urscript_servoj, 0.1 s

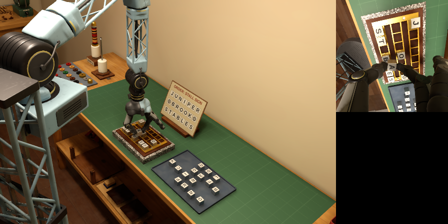R joints 9 62 0 118 27 -3 3, 563 -83 102, 3 -3 -100, 78 -63 4, 20, tips 0 -23 176, 30 110 168, 0 20 178, -30 111 168. Torso joints 856. Camera -579 -743 1094, 76 34 -56, 44 -90 5
servoj([0.1497, 1.0863, -0.0021, 2.0651, 0.4696, -0.0466, 0.0572])
rq_move(221)
set_thumb([0.000, -0.023, 0.176])
set_index([0.030, 0.110, 0.168])
set_middle([0.000, 0.020, 0.178])
set_ring([-0.030, 0.111, 0.168])
set_torso([0.856])

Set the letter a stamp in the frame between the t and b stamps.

servoj([0.0987, 1.0926, 0.0119, 2.0718, 0.3959, -0.0646, -0.0125])
rq_move(246)
set_thumb([0.000, -0.020, 0.175])
set_middle([0.000, 0.015, 0.177])
set_ring([-0.030, 0.110, 0.168])
